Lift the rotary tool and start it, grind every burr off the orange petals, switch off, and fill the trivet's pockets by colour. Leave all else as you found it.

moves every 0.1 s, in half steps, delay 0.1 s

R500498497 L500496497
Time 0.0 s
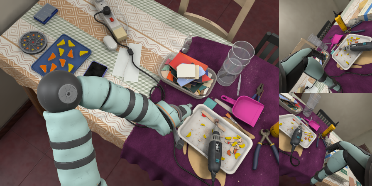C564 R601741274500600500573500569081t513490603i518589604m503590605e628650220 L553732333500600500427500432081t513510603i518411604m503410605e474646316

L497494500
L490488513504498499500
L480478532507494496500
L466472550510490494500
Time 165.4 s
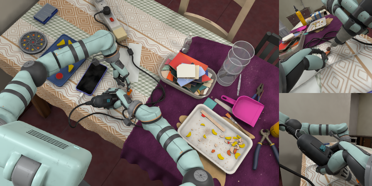C564 R491768368419558505482466592027t512515605i517557607m502551605e563727284 L502786395480592467405491531000t528434579i524408602m505467554e429740378

hold
hold
R502496499500498500500
Li493514504
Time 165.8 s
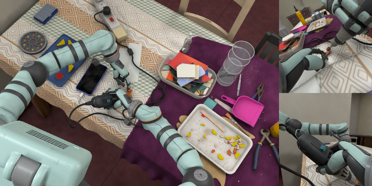C564 R491768367419558504481467592027t512515605i517557607m502551605e563727284 L502786395480592467405491531000t528434579i524408602m505467554e429740378

R502496499500498500500
hold
R502498499500498500500
hold
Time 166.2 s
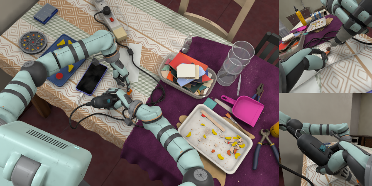C564 R491768367419558503480467592027t512515605i517557607m502551605e562727284 L502786395480592467405491531000t528434579i524408602m505467554e429740378

R502496499
R502496499500498500500
hold
hold
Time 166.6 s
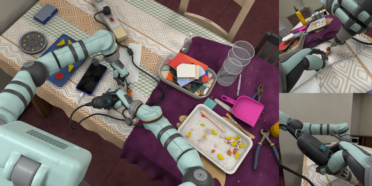C564 R492768367419558502478466592027t512515605i517557607m502551605e562727284 L502786395480592467405491531000t528434579i524408602m505467554e429740378

R502496499
hold
R503496500500498500500 Li493514503
hold
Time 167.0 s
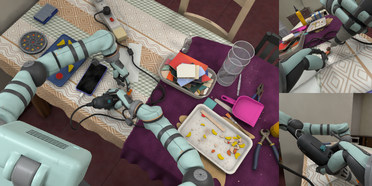C564 R492768367419558502478466592027t512515605i517557607m502551605e562727284 L502786395480592467405491531000t528434579i524408602m505467554e429740378

hold
hold
R502496499499498498500 Li494513503
hold
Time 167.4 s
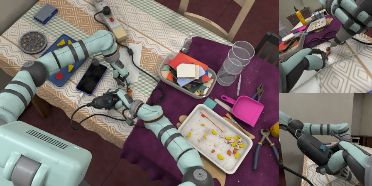C564 R492768367418558501477466591027t512515605i517557607m502551605e562726284 L502786395480592467405491531000t528434579i524408602m505467554e429740378

hold
hold
hold
hold
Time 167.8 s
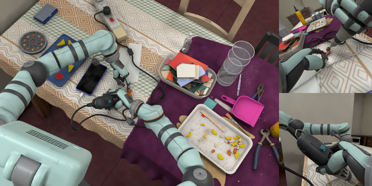C564 R492768367419558500477467591027t512515605i517557607m502551605e562726284 L502786395480592467405491531000t528434579i524408602m505467554e429740378

hold
R502498499500498500500 Li493513504
hold
hold
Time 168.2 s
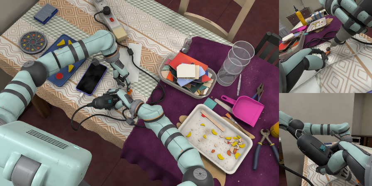C564 R492768367419558500476467591027t512515605i517557607m502551605e562726285 L502786395480592467405491531000t528434579i524408602m505467554e429740378

hold
R503496500 Li493513503
hold
R502496499500498500500
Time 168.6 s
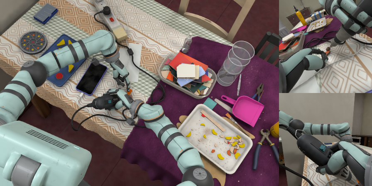C564 R492768367419558500476467591027t512515605i517557607m502551605e562726285 L502786395480592467405491531000t528434579i524408602m505467554e429740378

hold
hold
hold
hold
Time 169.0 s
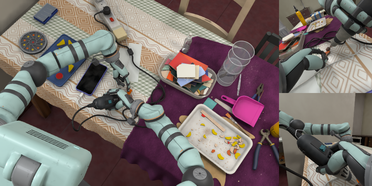C564 R492768366419558499475467591027t512515605i517557607m502551605e562726285 L502786395480592467405491531000t528434579i524408602m505467554e429740378

R503496500
R503496500500498500500
hold
hold
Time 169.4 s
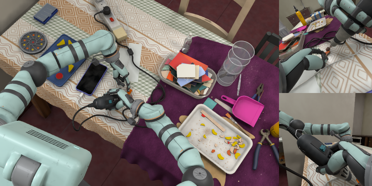C564 R493768366419558499475467591027t512515605i517557607m502551605e562726285 L502786395480592467405491531000t528434579i524408602m505467554e429740378

Li493512503
hold
hold
R502496499500498500500
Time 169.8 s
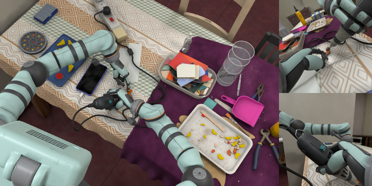C564 R492768366419558498474467591027t512514605i517557607m502551605e562726285 L502786395480592467405491531000t528434579i524408602m505467554e429740378

R504496499
R504496499502498499500
hold
R502496499500498500500
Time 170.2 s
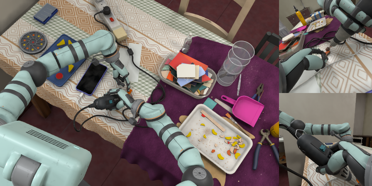C564 R493768366419558498473466590027t512515605i517557607m502551605e562726285 L502786395480592467405491531000t528434579i524408602m505467554e429740378

hold
R503498500499498498500
hold
R502496499500498500500
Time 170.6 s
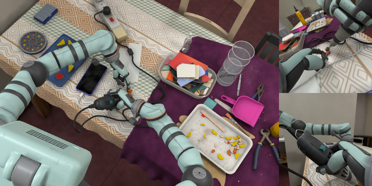C564 R493768366419558496472467590027t512515605i517557607m502551605e562726285 L502786395480592467405491531000t528434579i524408602m505467554e429740378

R502496499
R502496499500498500500
hold
R503496500500498500500
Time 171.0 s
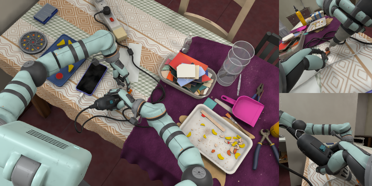C564 R493768366419558495471466590027t512515605i517557607m502551605e562726285 L502786395480592467405491531000t528434579i524408602m505467554e429740378

R504498499
R504498499500498500500
hold
R502496499499498498500
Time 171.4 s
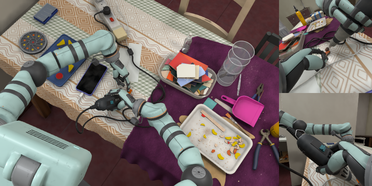C564 R494768366419558494470466589027t512515605i517557607m502551605e561726285 L502786395480592467405491531000t528434579i524408602m505467554e429740378

hold
R502496499500498500500
hold
R503496500500498500500
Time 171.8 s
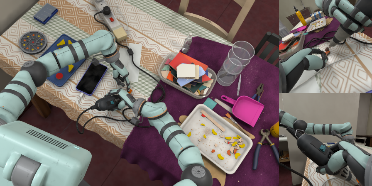C564 R494768366419558493468467589027t512515605i517557607m502551605e561725286 L502786395480592467405491531000t528434579i524408602m505467554e429740378

R503496500500498500500
R503496500500498500500 Li494512503
R502496499500498500500
R502496499
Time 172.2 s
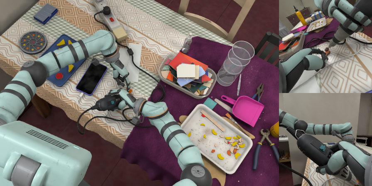C564 R494768366419558492467466588027t512515605i517557607m502551605e561725286 L502786395480592467405491531000t528434579i524408602m505467554e429740378

R502496499500498500500
hold
hold
hold
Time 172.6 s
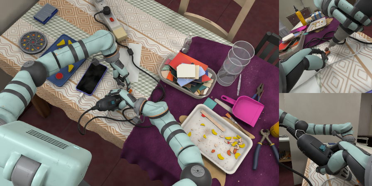C564 R494768365419558491466466588027t512515605i517557607m502551605e561725286 L502786395480592467405491531000t528434579i524408602m505467554e429740378

hold
R501496502
R500496503
R498494501500502500500
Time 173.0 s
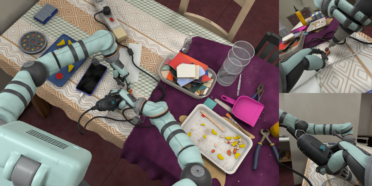C564 R494768366419558491466466588027t512514605i517557607m502551605e561725287 L502786395480592467405491531000t528434579i524408602m505467554e429740378

R498494501
hold
R498496501500502500500 Li493512504
hold
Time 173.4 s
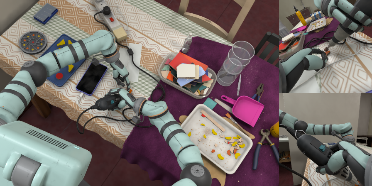C564 R494768366419558492467466588027t512514605i517557607m502551605e561725286 L502786395480592467405491531000t528434579i524408602m505467554e429740378

hold
R503496500 Li493511503
R504496499499498498500 Li493510503
R504496499500496497500
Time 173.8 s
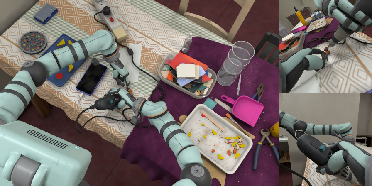C564 R494768366419558493468466589027t512514605i517557607m502551605e561725286 L502786395480592467405491531000t528434579i524407602m505467554e429740378

R503496500502496499500
hold
R502496499
R503496497500498500500 Li493510502
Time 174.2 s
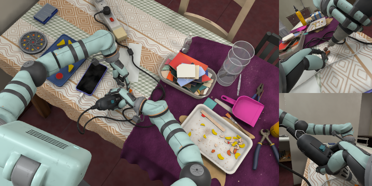C564 R494768366419559491466466588027t512514605i517557607m502551605e560725287 L501786395480592467405491531000t528434579i524407602m505467554e429740378

hold
hold
Li493512503
R503496500500498500500
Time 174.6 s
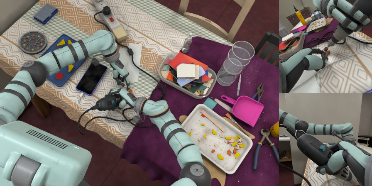C564 R495768366419558490465466587027t512514605i517557607m502551605e560725287 L502786395480592467405491531000t528434579i524407601m505467554e429740378

hold
hold
hold
Li493512503
